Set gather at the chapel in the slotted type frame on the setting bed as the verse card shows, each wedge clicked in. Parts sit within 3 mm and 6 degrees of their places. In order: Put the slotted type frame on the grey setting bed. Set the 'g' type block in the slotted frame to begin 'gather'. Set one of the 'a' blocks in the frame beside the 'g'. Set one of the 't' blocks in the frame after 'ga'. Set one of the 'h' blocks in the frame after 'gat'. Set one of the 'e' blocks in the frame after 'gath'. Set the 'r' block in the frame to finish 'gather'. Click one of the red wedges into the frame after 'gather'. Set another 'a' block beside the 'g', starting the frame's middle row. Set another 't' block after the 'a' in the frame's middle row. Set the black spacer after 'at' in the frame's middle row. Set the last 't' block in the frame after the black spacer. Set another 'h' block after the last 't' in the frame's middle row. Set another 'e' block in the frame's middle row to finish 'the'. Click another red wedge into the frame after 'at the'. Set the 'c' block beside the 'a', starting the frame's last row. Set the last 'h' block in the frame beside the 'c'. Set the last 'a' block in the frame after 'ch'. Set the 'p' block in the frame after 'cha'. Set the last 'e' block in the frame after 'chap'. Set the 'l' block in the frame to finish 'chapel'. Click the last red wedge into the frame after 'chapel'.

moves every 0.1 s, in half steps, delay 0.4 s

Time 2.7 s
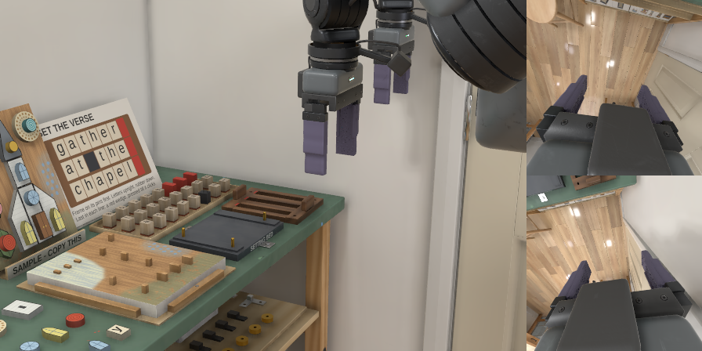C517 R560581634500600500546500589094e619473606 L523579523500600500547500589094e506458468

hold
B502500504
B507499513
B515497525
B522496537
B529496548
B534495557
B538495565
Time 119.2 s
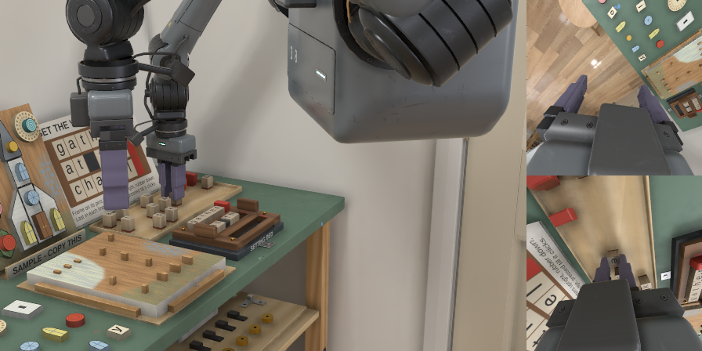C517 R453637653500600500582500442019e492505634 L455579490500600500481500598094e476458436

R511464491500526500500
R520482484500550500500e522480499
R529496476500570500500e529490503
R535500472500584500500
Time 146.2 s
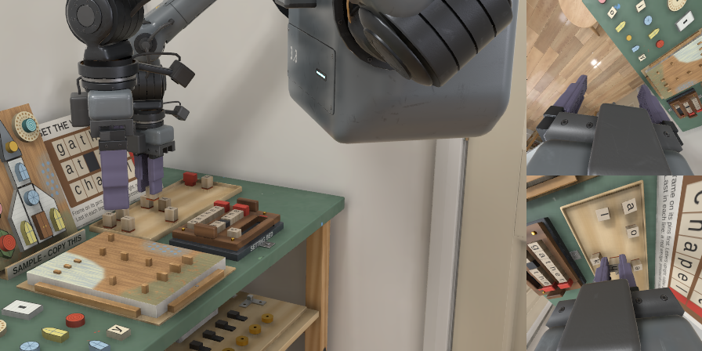C517 R444627635500600500414500551019e500509636 L455579490500600500481500598094e476458436

R548500466500404500500
R550500466498400500500
R550500466498400500500
R553500468500400500500
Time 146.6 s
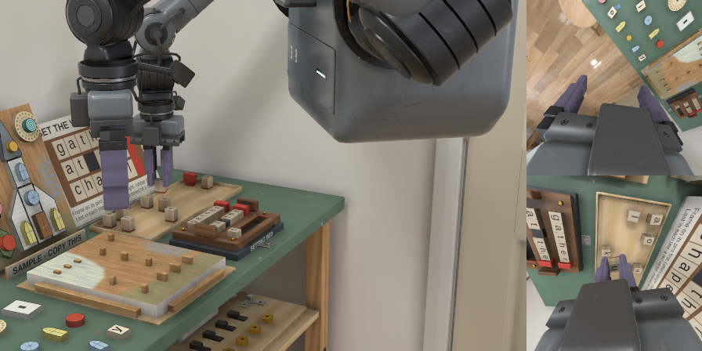C517 R451623631500600500400500507019e505504636 L455579490500600500481500598094e476458436

R553500468500400500500e511474493
R550500466498400500500e515478494
R550500466498400500500
R550500466500398500500
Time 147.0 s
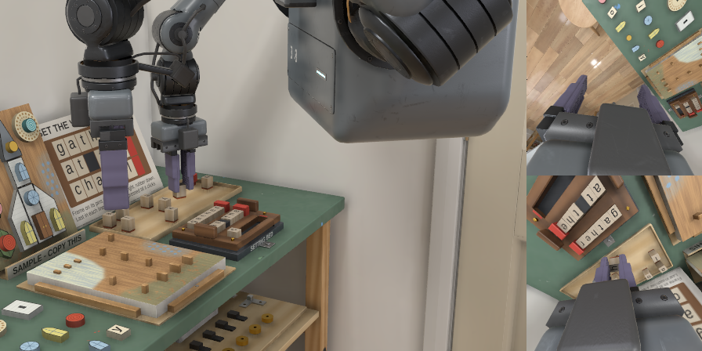C517 R462623623500600500423500436019e508497635 L455579490500600500481500598094e476458436

R550500466500398500500
R550500466498400500500
R551500468498402500500
R547500468498406500500
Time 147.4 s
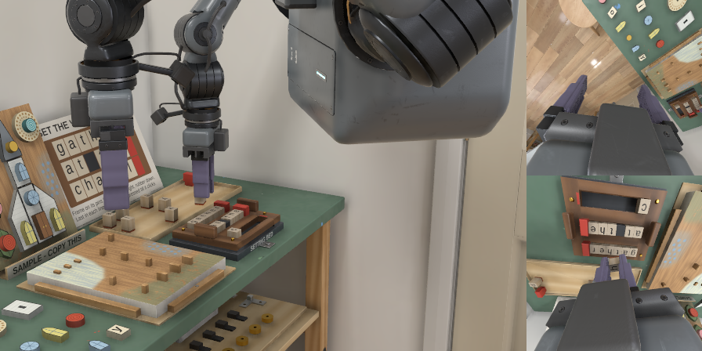C517 R473623615500600500490500400019e510491633 L455579490500600500481500598094e476458436

R543500473500416500500e502492498
R530510480500440500500
R519522488500462500500
R509528495500482500500
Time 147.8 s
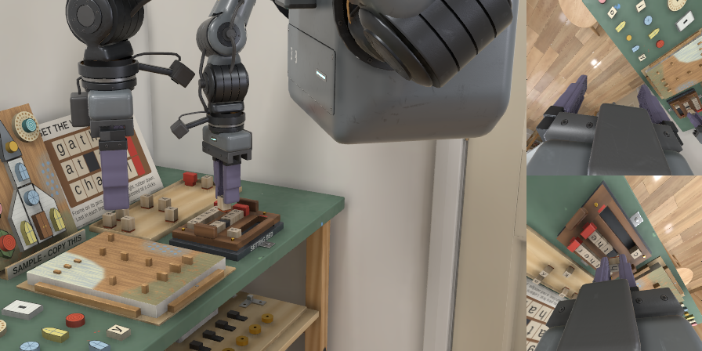C517 R485623608500600500562499421019e509486631 L455579490500600500481500598094e476458436

R502526498
R500518500
R500510500500500500500
hold
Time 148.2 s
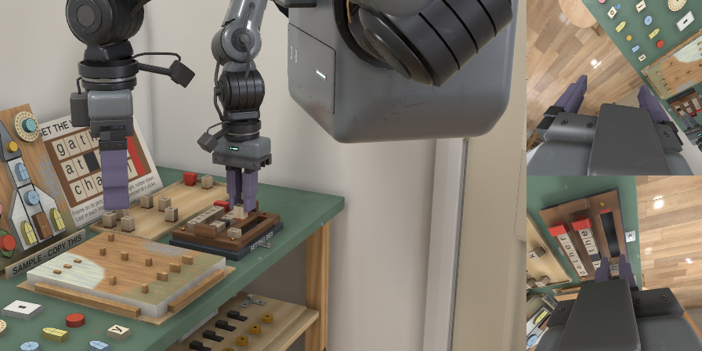C517 R491626604500600500588500453019e508487632 L455579490500600500481500598094e476458436

R500502500
hold
hold
hold
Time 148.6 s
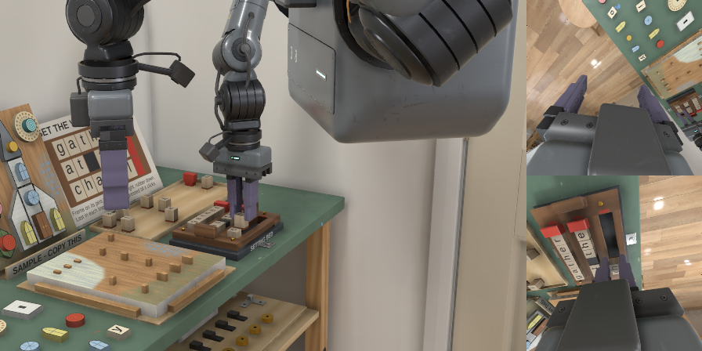C517 R491630604500600500588500453019e506492633 L455579490500600500481500598094e476458436

hold
R498504500
R498506498
R498508496
R498510496
R498510496
R498510496
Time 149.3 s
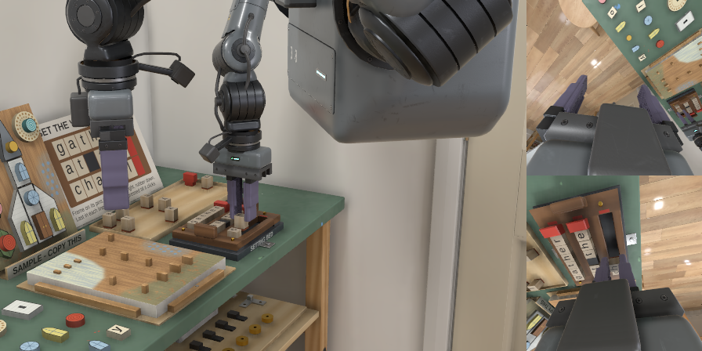C517 R490630604500600500588500453019e506492633 L455579490500600500481500598094e476458436

R500510498
R500510498
R498508496
R498506496
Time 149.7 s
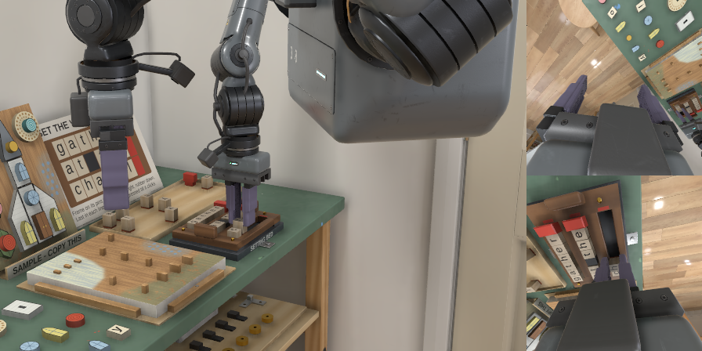C517 R490632603500600500588500453019e505495634 L455579490500600500481500598094e476458436

hold
R500502500500500500511
hold
hold
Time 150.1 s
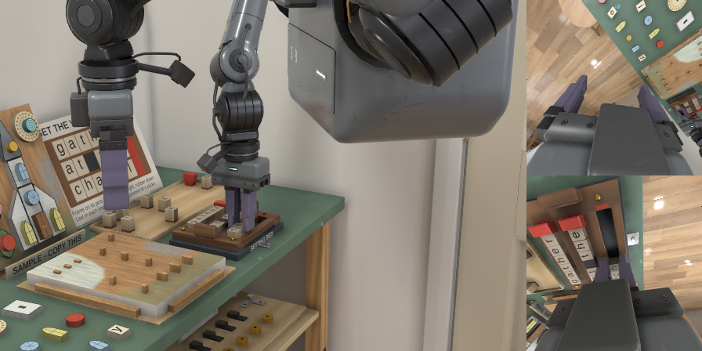C517 R490635602500600500588500453019e504497635 L455579490500600500481500598094e476458436

hold
hold
hold
R500486500
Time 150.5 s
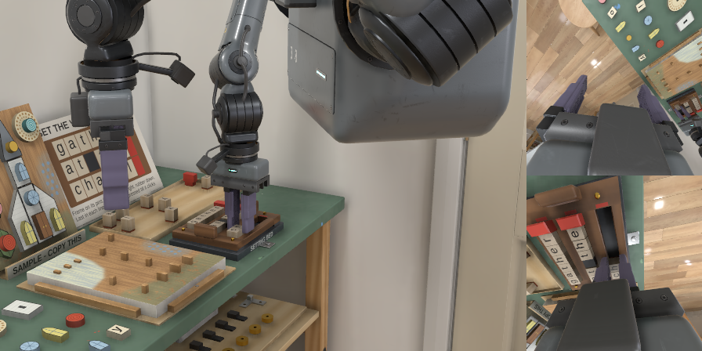C517 R489635602500600500588500453026e504498635 L455579490500600500481500598094e476458436

R498470500
R487464506
R471468511500498500500
R444482521
R419496530500496500500
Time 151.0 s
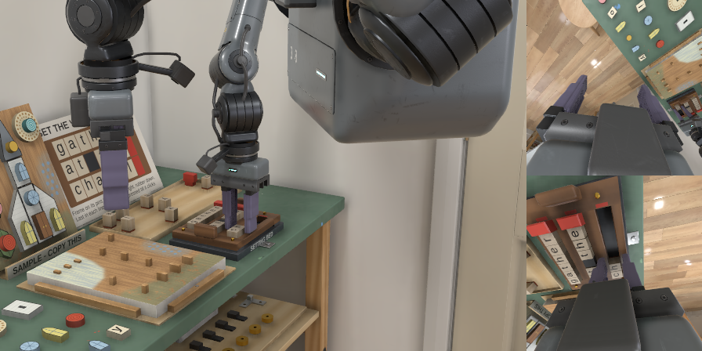C517 R489634602500600500588500453030e504497634 L455579490500600500481500598094e476458436

R401500534500496500500
R394500537500496500500
R392500539500496500500
R392500539500496500500
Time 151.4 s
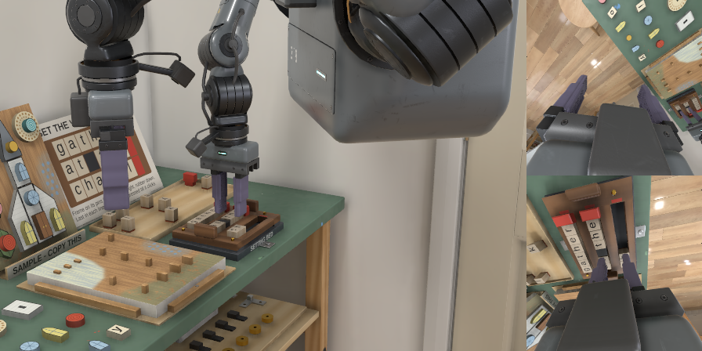C517 R483628605500600500589500454030e506492633 L455580490500600500481500598094e476458436

R392500539500496500500
R394500539502496500500
R400500536502496500500
R411502533500496502500
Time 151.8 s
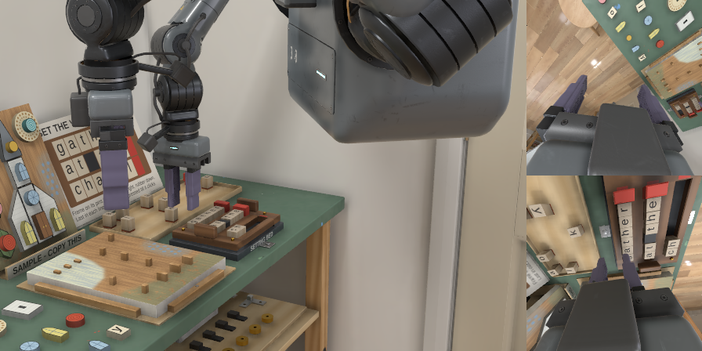C517 R460628613500600499590500457030e502500635 L455579490500600500481500598094e476458436

R436508524
R461516515502498500500
R483520506
R494520503
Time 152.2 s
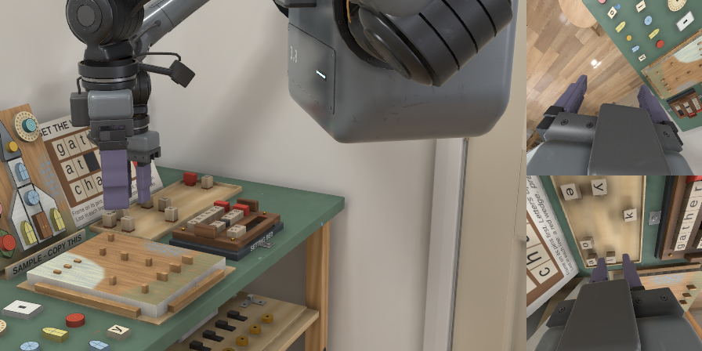C517 R436628622501600499592499460030e494514635 L455579490500600500481500598094e476458436

R500514502
R502508500
hold
R500502500
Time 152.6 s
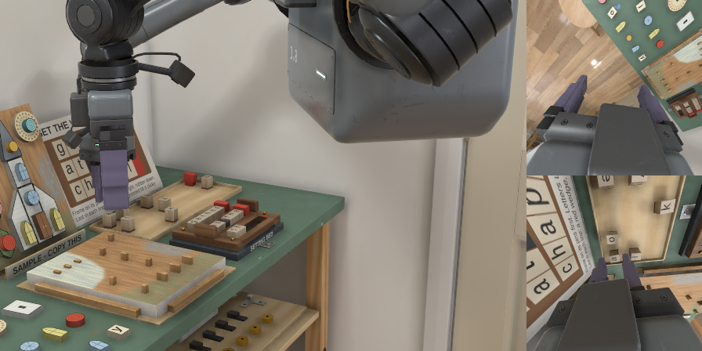C517 R426630625500600500592500461030e489524634 L455579490500600500481500598094e476458436

hold
hold
R500506500
R498514500
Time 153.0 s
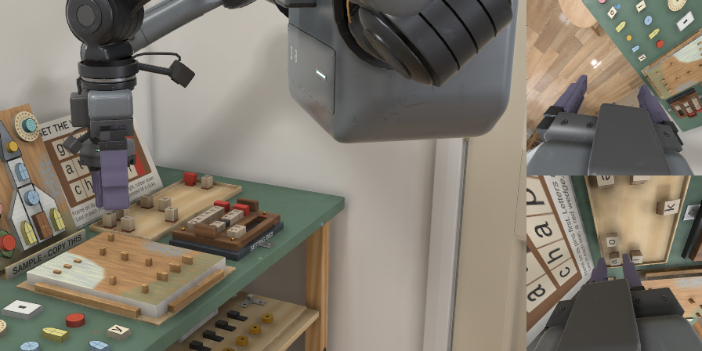C517 R426633625500600500592500461030e489525633 L455579490500600500481500598094e476458436

R500518500
R500518500
R500514502
R500508500
R500504500
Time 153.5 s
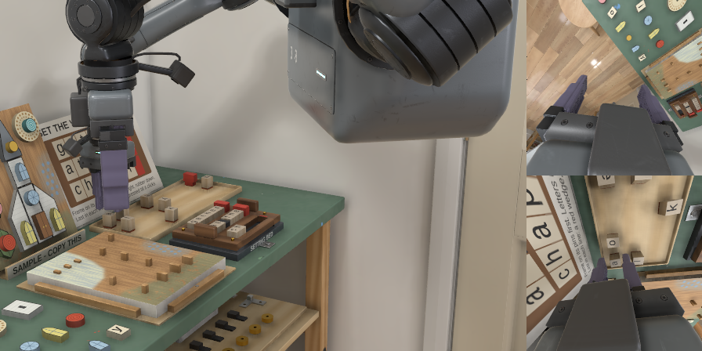C517 R426634626500600500592500461030e488526633 L455579490500600500481500598094e476458436

hold
hold
R498500498500500500470
hold
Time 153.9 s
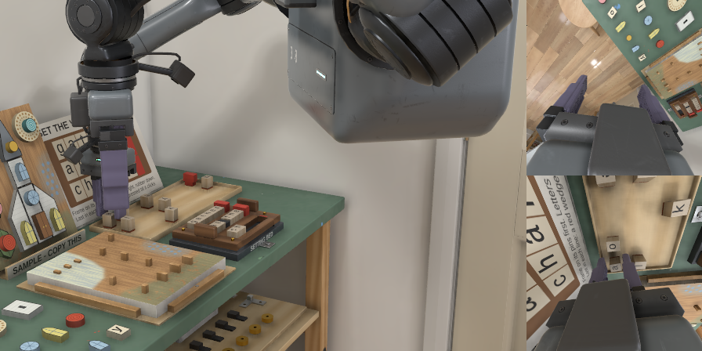C517 R426637626500600500592500461030e488528633 L455579490500600500481500598094e476458436

hold
hold
hold
hold
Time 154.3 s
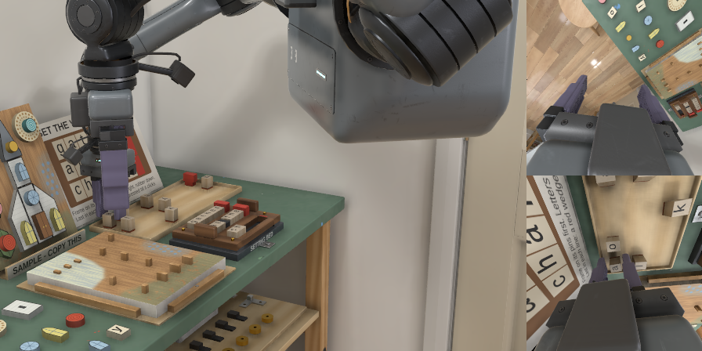C517 R426638625500600500592500461030e488529633 L455579490500600500481500598094e476458436

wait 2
R500486500
R500470500
R500454502
R504444502
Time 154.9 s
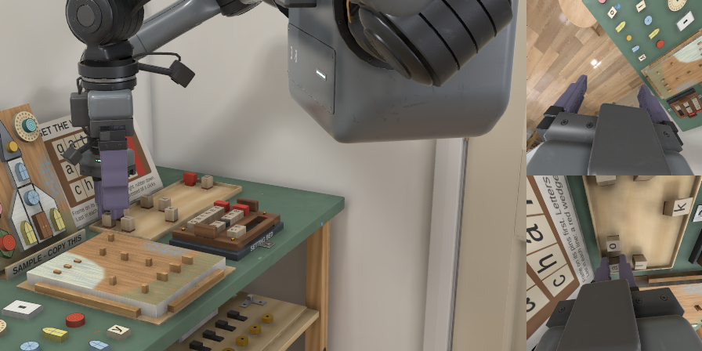C517 R426638625500600500592500461019e488529633 L455579490500600500481500598094e476458436

R516450496
R531464492
R559482485498502500500
R584494478498504500500e545432507
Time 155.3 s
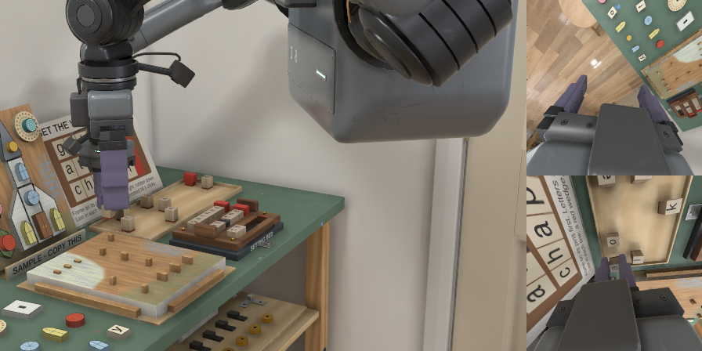C517 R426631625500600500592500461019e489525633 L455579490500600500481500598094e476458436

R603500472500504500500
R611500469500504500500
R613500471498504500500
R613500471498504500500
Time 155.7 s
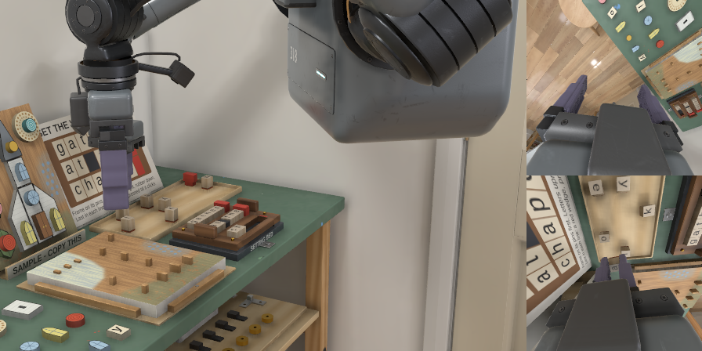C517 R433623624500600500592500461019e494513635 L455579490500600500481500598094e476458436

R613500471500504498500
R611500471500504498500
R605500471498504500500
R594502475498504500500
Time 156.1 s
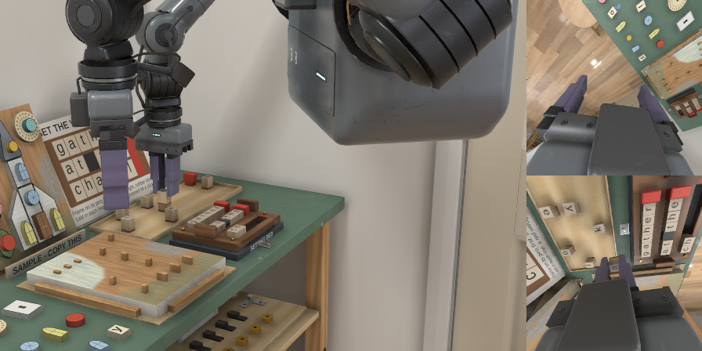C517 R457623617500600500591500458019e504498635 L455579490500600500481500598094e476458436

R566510482500502500500e514494498
R541520489
R518526496
R504528500
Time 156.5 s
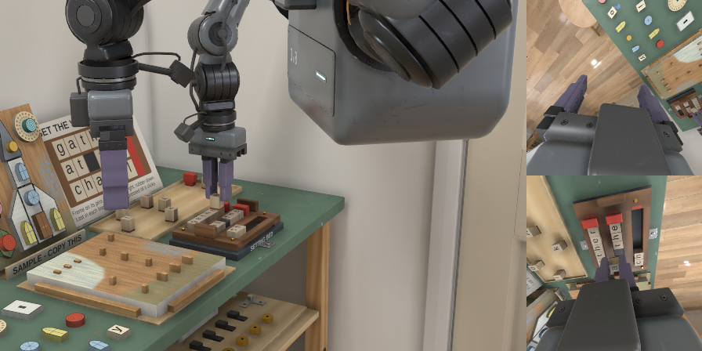C517 R482623610500600500589500455019e510486631 L455579490500600500481500598094e476458436

R500520500
R500510500
hold
hold
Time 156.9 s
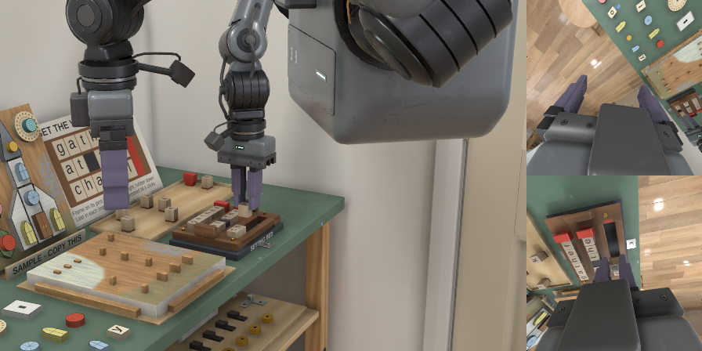C517 R492627608500600500589500454019e511488632 L455579490500600500481500598094e476458436

hold
hold
hold
R500502498500502500500
